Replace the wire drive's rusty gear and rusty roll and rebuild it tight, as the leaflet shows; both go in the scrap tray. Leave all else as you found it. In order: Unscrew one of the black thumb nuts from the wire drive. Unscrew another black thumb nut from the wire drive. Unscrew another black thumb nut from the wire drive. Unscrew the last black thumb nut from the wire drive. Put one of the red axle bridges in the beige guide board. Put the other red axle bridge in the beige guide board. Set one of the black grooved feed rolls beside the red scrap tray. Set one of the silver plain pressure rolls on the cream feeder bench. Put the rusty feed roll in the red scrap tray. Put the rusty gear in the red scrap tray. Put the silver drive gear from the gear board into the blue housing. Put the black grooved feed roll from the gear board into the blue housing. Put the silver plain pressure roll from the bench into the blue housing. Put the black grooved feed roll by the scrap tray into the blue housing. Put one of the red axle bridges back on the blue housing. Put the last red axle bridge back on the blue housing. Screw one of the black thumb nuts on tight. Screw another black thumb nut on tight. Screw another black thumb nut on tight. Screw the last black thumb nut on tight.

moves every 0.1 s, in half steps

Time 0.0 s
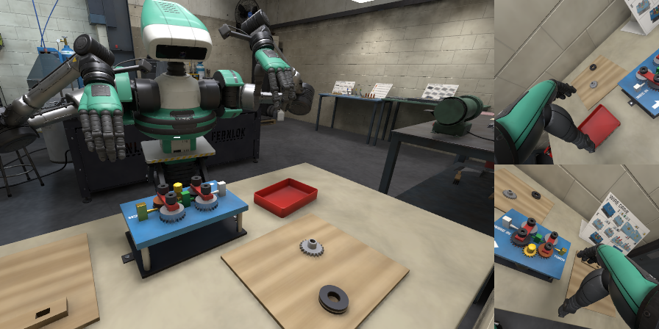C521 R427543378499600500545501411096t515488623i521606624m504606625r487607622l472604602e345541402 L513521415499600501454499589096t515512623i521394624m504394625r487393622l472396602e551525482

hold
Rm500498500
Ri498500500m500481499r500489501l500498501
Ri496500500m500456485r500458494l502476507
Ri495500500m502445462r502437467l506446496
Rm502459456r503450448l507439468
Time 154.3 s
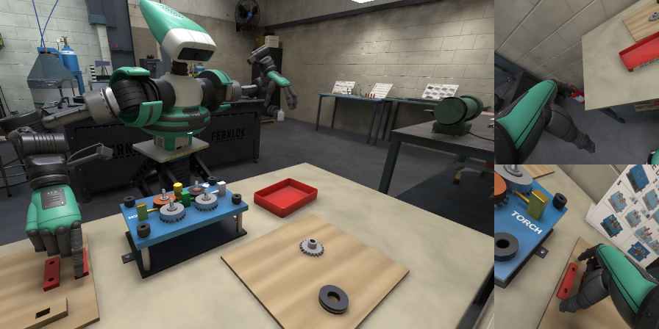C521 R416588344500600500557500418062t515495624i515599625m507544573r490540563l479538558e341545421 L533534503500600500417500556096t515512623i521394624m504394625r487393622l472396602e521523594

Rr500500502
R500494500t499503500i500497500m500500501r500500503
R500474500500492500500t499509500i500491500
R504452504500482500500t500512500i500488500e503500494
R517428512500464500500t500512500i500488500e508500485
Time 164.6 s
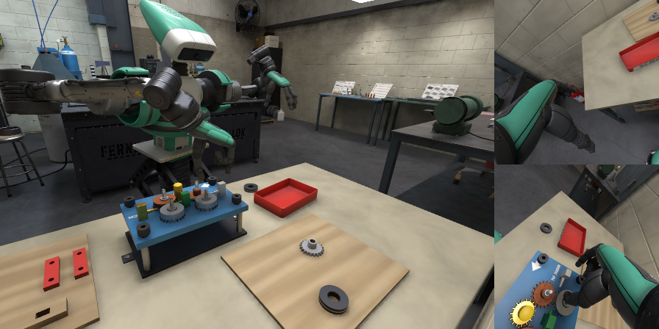C521 R480558377502600501584498554036t515511625i515582625m506544574r490540566l479539559e382516385 L533534503500600500417500555096t515512623i521394624m504394625r487393622l472396602e521523594

R476504444498492502500
R487502471
hold
hold
hold
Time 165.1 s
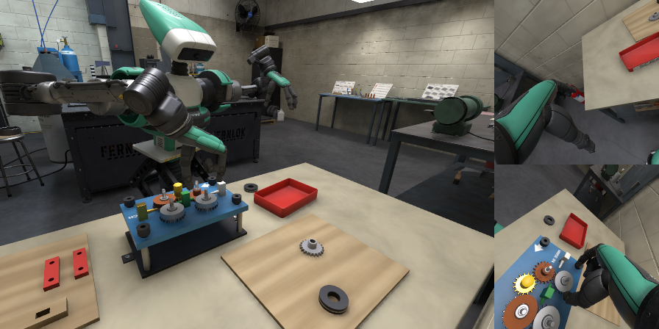C521 R477559370501600500582499557036t515511625i515582625m506544574r490540566l479539559e383516385 L533534503500600500417500556096t515512623i521394624m504394625r487393622l472396602e521523594

hold
R500516500
R500532500
R498542500
R498542500
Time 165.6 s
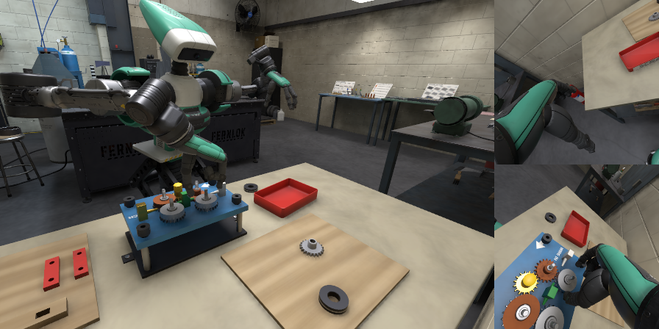C521 R477563370501600500582499557036t515511625i515582625m506544574r490540566l479539559e383517385 L533534503500600500417500556096t515512623i521394624m504394625r487393622l472396602e521523594

R498534500
R500522500
R500510502
R500504502
hold
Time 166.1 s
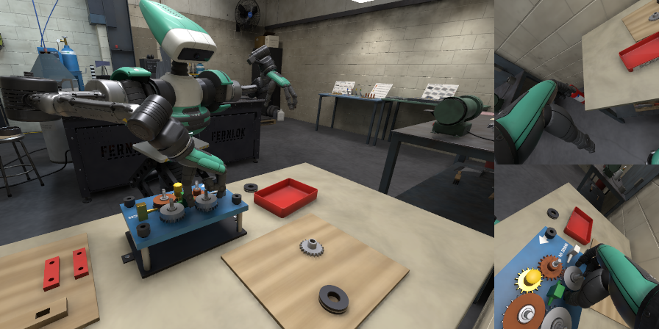C521 R477570370501600500582500557036t515511625i515582625m506544574r490540566l479539559e382519385 L533534503500600500417500556096t515512623i521394624m504394625r487393622l472396602e521523594

hold
Rt500502500i500497500
Rt500505500i500495500
hold
Rt500504500i500495500
Rt500504500i499500500
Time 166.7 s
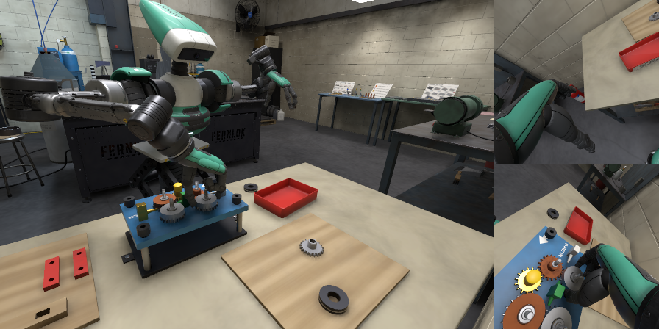C521 R477570370501600500582500557030t515515625i515577626m506544574r490540566l479539559e382519385 L533534503500600500417500556096t515512623i521394624m504394625r487393622l472396602e521523594

Rt500500499i500499500
Rt500507499i500493499m500500499r500500499l500500499
Rt501513498i502485498m500500497r500500497l500500497
Rt501517498i502482497l501500497
Rm500500497r500500497
Rt501518497i502482496m500500497r500500497l501501498
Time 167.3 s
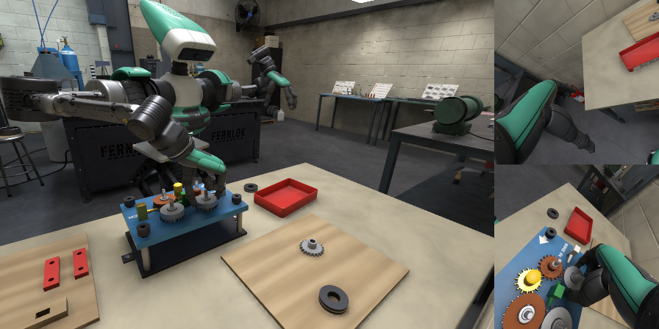C521 R477570370501600500582500557027t515517624i515576625m506544571r490540563l479539556e382519385 L533534503500600500417500556096t515512623i521394624m504394625r487393622l472396602e521523594

Rm500500497l501501498
Rm500500497r500500497l500500498
Rm500500497r500500497l500500498
hold
R500496500m500500497r500501498l500501498
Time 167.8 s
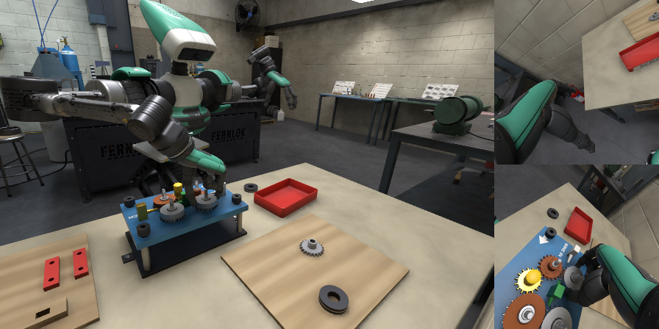C521 R477570370501600500582500557027t515517624i516575625m506544566r491540559l479540553e382519385 L533534503500600500417500556096t515512623i521394624m504394625r487393622l472396602e521523594

R500490500
R500474500e502490500
R500456500m500501498r499501499l500501499e502486504
R500446500e502486502
R498454500e504492500
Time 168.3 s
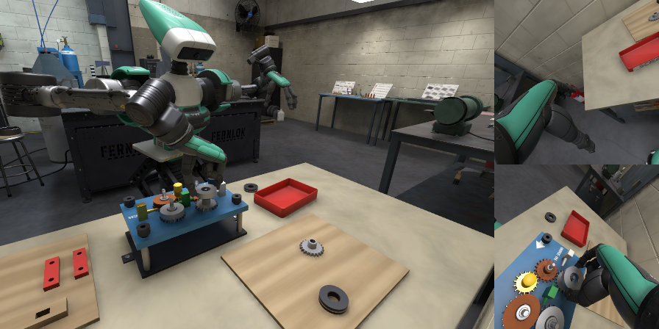C521 R477562370501600500582499557028t515517624i516575625m506545563r490541557l478541551e383516385 L533534503500600500417500556096t515512623i521394624m504394625r487393622l472396602e520523594

R500470500r500501499e504494500
Re502496500
hold
hold
R507498523500506500500
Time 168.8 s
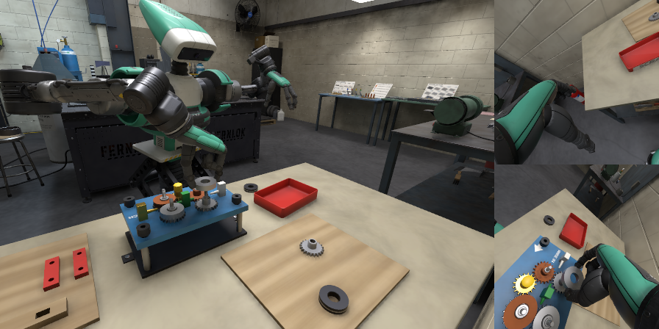C521 R477559370501600500582499557028t515517624i516575625m506545562r490542556l478541551e383516385 L533534503500600500417500556096t515512623i521394624m504394625r487393622l472396602e521523594

R514496551500512500500
R521494578500518500500
R525492598500524500500
R528492606500528500500
R528498606500528500500e500490502
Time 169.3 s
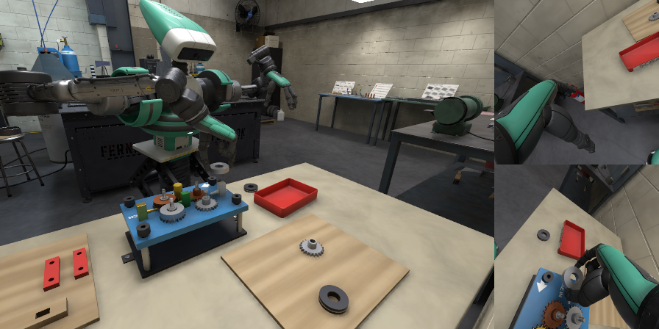C521 R484558393500600500592500539028t515517624i516575625m506545562r490542556l478541551e380517386 L533534503500600500417500556096t515512623i521394624m504394625r487393622l472396602e521523594

R528514604500528500500e510484499
R525532598500528498500e516488496
R522558584502528500500e523490493
R518578568502528500500
R514592553500526500500
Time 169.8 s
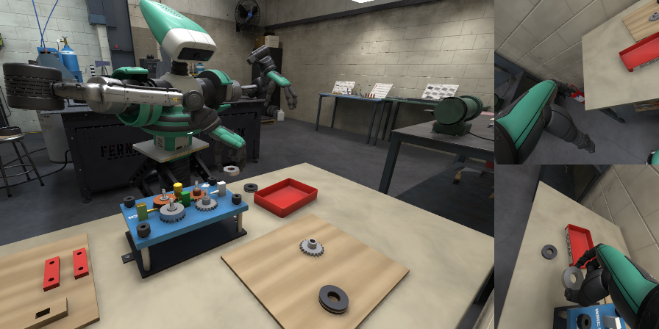C521 R490572416499600500599501515028t515517624i516575625m506545562r490542556l478541551e386513385 L533534503500600500417500556096t515512623i521394624m504394625r487393622l472396602e521523594

R510594539500522498500
R505590524502514498500e531526490 Le500500498
R501580510
R500562500
R500540498
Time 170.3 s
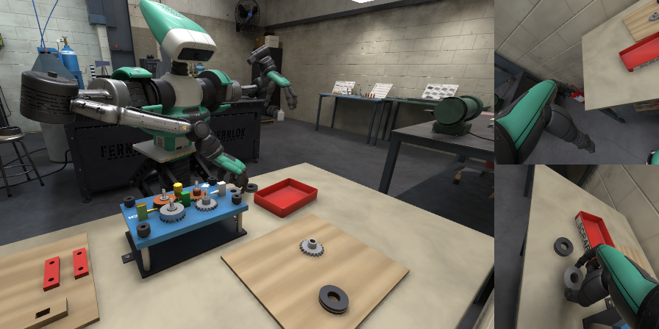C521 R491592420500600500600500507028t515517624i516575625m506545562r490542556l478541551e394518383 L533534503500600500417500556096t515512623i521394624m504394625r487393622l472396602e521523594

R498518498
R498506500
hold
hold
R500502498t502514498i501487498
R500500498t501505500i500495500
